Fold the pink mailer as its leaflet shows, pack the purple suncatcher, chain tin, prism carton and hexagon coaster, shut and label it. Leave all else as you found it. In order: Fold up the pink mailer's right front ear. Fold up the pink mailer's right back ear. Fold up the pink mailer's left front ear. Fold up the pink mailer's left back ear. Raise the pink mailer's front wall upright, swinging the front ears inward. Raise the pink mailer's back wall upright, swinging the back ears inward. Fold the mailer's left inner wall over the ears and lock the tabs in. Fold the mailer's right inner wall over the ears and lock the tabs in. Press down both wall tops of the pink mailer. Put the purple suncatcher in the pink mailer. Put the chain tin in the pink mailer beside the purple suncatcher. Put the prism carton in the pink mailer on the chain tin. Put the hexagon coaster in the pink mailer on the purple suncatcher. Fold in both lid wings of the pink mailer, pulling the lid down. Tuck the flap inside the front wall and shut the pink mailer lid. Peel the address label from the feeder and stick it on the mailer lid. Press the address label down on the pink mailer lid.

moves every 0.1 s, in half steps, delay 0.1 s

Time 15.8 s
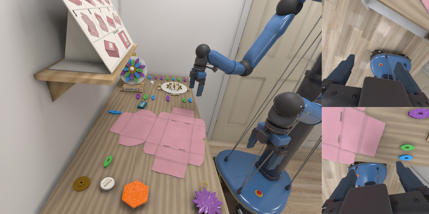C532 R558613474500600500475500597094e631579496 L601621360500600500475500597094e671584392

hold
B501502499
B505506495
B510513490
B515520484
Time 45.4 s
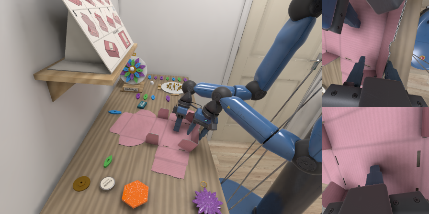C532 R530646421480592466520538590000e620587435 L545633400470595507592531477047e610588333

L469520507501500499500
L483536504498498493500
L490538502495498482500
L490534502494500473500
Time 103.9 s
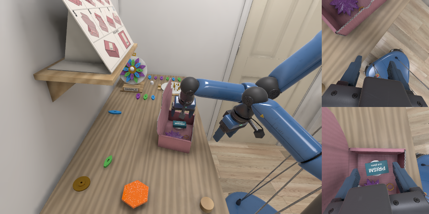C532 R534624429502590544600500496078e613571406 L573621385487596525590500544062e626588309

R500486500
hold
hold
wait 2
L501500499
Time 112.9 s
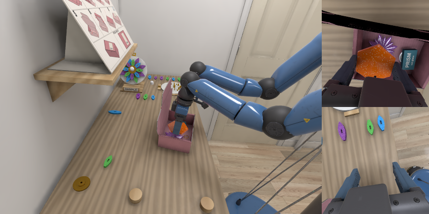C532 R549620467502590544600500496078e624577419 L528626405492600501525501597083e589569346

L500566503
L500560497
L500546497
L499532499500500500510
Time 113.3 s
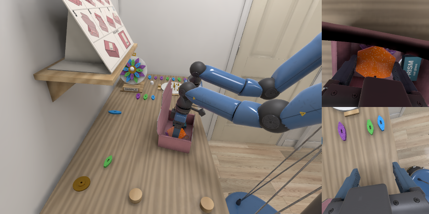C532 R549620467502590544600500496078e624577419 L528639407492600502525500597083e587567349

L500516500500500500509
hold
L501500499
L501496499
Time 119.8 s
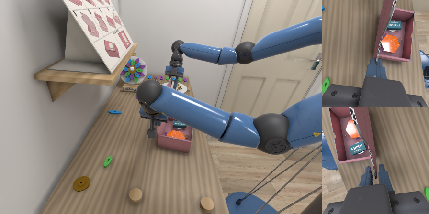C532 R522606455491592461403501524011e598545442 L504606385514583554597499476002e571565327

hold
hold
R500500500500502500500 L501500499500498500500
R504500498500516500500 L504500498500484500500
R511500497500530500500 L510500498500470500500
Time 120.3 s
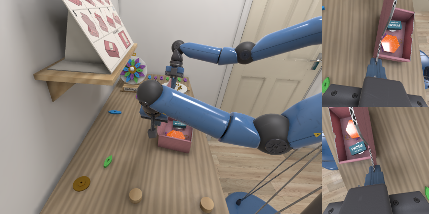C532 R521606455491592461403501526002e598545442 L504606385513583554598499479002e571566327

R515500495500536500500 L515498498500464500500
R515500492500536500500 L518498498500464500500
R514500494500536500500 L516498501500464500500
R512500492500538500500 L514500502501464499500
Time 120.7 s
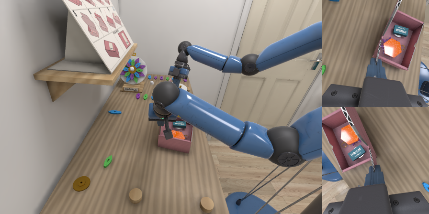C532 R524606453481592465413501550002e606557438 L508606385498583555600499505002e580573324

R511500491500538500500 L514500502501464499500
R511500491500536500500 L514500502500464500500
R509500490500536500500 L514498505500464500500
R509500490500536500500 L514498505500462500500
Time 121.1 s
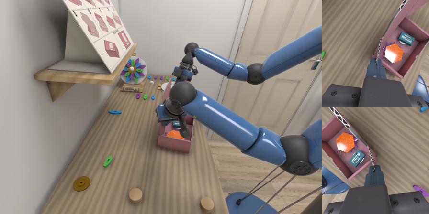C532 R527606451471592473433501575002e615567433 L511606385481583552594499535002e592579323

R509500490500536500500 L513500506500464500500
R508498488500536500500 L512500508501464499500
R506498487500538500500 L512500508501464499500
R508500485501538501500 L513500509501464501500
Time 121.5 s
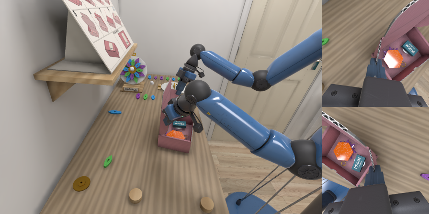C532 R529606449465592481453500588002e619571429 L513606387469583546582499557002e597581323

R515504484502536510500 L520504507503464511500
R522508482503534521500 L529508507507464519500
R526512480503534527500 L533512505510464525500
R525514482503536527500 L532514507511466523500
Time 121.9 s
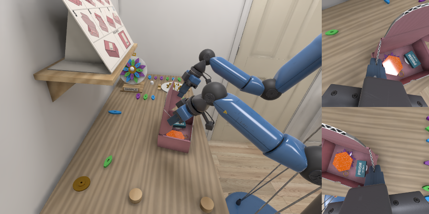C532 R533608445449586496483495598002e634581420 L519608388445575536559505580002e611586320

R520516480500536527500 L527514508514466523500
R517516481497534527500 L525516509514466523500
R516518482496534529500 L522518509517466523500
R516518482495532530500 L522518509518468522500
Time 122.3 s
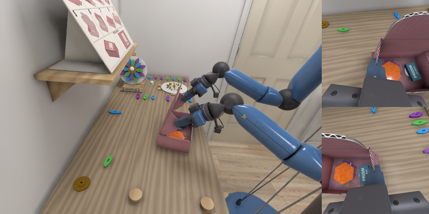C532 R536611441435575510509495599002e647586414 L524611390426562527538505592002e619587316

R515518484493530529500 L522520509520470523500
R512518484493528529500 L517520508520472523500
R511520488499516528500 L514520502515484525500
R511522494503504527500 L513522498510494525500
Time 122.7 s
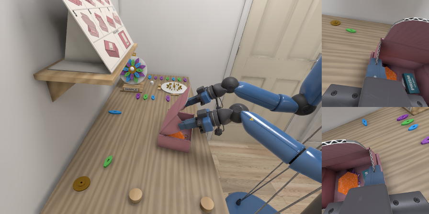C532 R539615438423559523531504595002e661588408 L528615391412544517517496598002e622588314

R511522497506500527500 L511522497507498525500
R511518497507500522500 L511520497506500524500
R507510498504500514500 L507512498504500514500
hold
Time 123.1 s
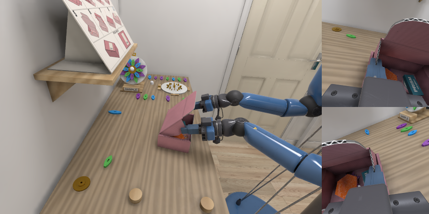C532 R542619437413543525530506595002e670588406 L530619391405526518517494598002e624588312

hold
hold
hold
R500500500500500500522
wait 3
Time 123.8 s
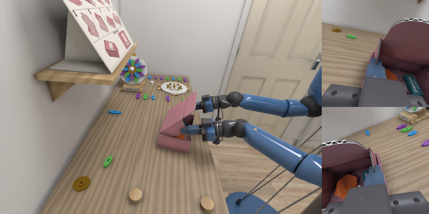C532 R542619437413543525530506595002e671588406 L530619391405526518517494598002e624588312

hold
hold
R518490495503498500500
R552474490507494498500
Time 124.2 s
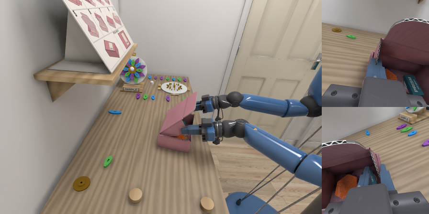C532 R542619437413543525530506595024e671588406 L530619391405526518517494598002e624588312

R563466505508492497500
R546462539508492497500
R527454535517486493505
R521446489530476484500
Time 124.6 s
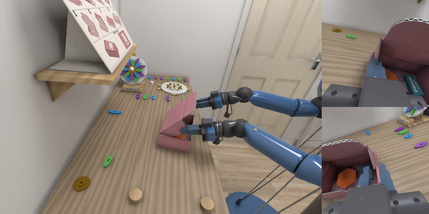C532 R553612440413543523525500597024e680587403 L530619391405526518517495598002e624588312

R520440451540470479509
R521436435543468479500
R522436434543466479510
R521438435543466479500
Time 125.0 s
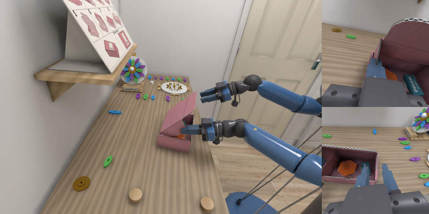C532 R557600432415549517503472596033e683586403 L530619391405526518517495598002e624588312

R518442438543466479504
R512444441541468478500
R507446444541468478504
R497452449543466479500
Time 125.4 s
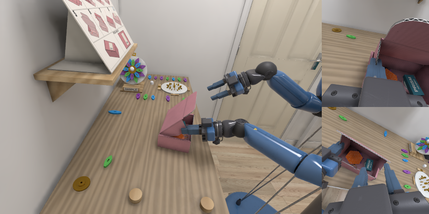C532 R562587419420558513473445579040e680587406 L530619391405526518517495598002e624588312

R482464460543466479500
R464476471541466478500
R443496489537470480500
R421516510533474484500
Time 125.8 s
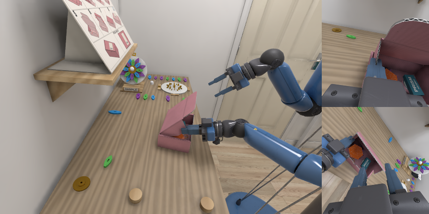C532 R557578410427567514444430544044e659588406 L530619391405526518517495598002e624588312

R411530525528476487503
R408536530523480489500
R429530525518486492500
R465514512
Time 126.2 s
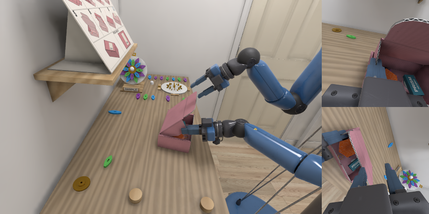C532 R540584414432571516432430522044e647586406 L530619391405526518517495598002e625588312

hold
R503498500500500500500
hold
hold
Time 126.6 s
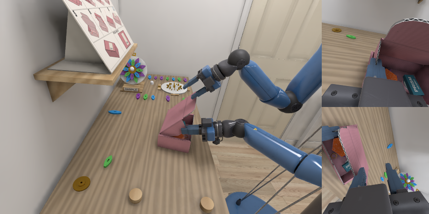C532 R535586416433572517430431517047e643585407 L530619391405526518517495598002e624588312

hold
R510512498
R520522496499500499500
R521528495497500495500
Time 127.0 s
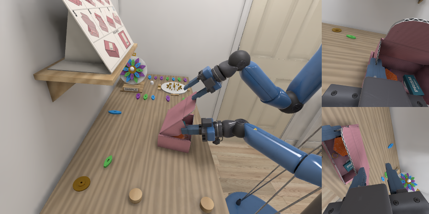C532 R537588415433572517430431517047e644585407 L530619391405526518517495598002e624588312

R520530496497500492500
R515536498497500489500 L500500500
R510540498498500487500
R504542498498500487500
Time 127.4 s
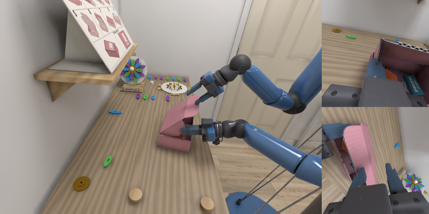C532 R541594414438577515425436518047e648586407 L530619391405525518517495598002e624588312

R499544501496500486500
R493542502496500486500
R490536502497500489500
R497514500500500497500
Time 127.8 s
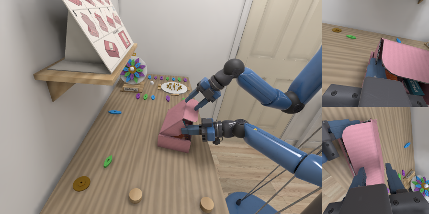C532 R540602414445583513420444520047e646586407 L530619391405525518517495598002e624588312

R506490500502500504500
R510478498502500507500
R510480498503500508500 L500500500501500499519
R507488498
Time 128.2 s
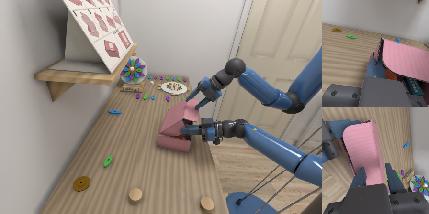C532 R541599414443581514421441519047e647586407 L530619391405525518517494598002e624588312

R503496500500502503500
hold
hold
hold
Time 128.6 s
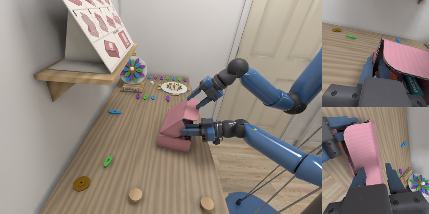C532 R542598414441580515423439519047e649586407 L530619391405526518517494598021e625588312

L507498498500502500500
L539488489496506502500
L564482477494508500490
L537490453511506497500
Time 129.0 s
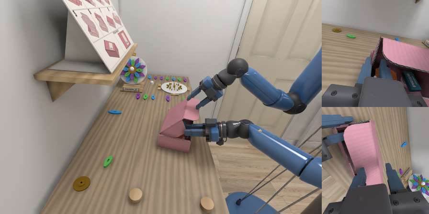C532 R542599414441580515423440520047e649586407 L536618389406526520520496598021e626588309

L495502439528504490488
L478508459523512483500
L479508487509522478500
L483504501500526479500
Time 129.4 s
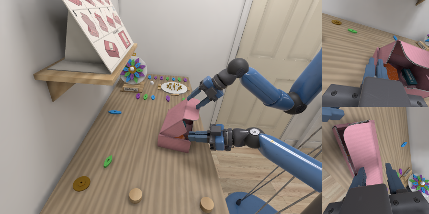C532 R542598414441580515423440519047e649586407 L536618380412534534528480594008e635587297

L488502505500526482500
L489502506500524482500
L489502506499524480492
L486502506499526480500
